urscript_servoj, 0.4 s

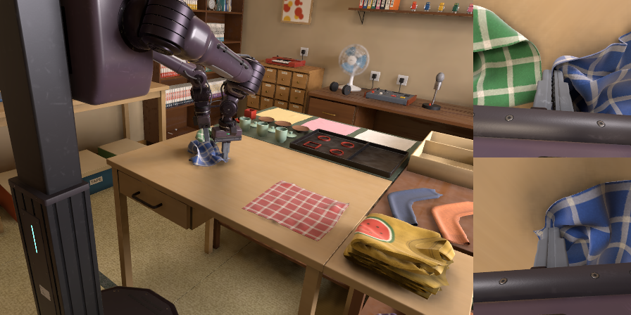R joints 64 12 -86 52 -68 -18 71, 558 -67 794, 5 6 -100, -81 59 -1, 0. L joints 78 6 -117 46 -51 12 84, 613 66 810, 10 -14 -98, -80 -60 1, 2. Torso joints 794. Base. Camera -498 -776 1332, 78 48 -39, 55 -83 6
servoj([1.1168, 0.2070, -1.5061, 0.9005, -1.1811, -0.3066, 1.2305]) # right
rq_move(255) # right
servoj([1.3643, 0.1122, -2.0471, 0.8035, -0.8827, 0.2038, 1.4664]) # left
rq_move(251) # left
set_torso([0.794])
set_base([0.000, 0.000, 0.0000])

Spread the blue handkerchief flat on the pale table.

servoj([1.1204, 0.2064, -1.5030, 0.8985, -1.1893, -0.3035, 1.2306]) # right
rq_move(255) # left
set_base([0.000, 0.000, -0.0002])
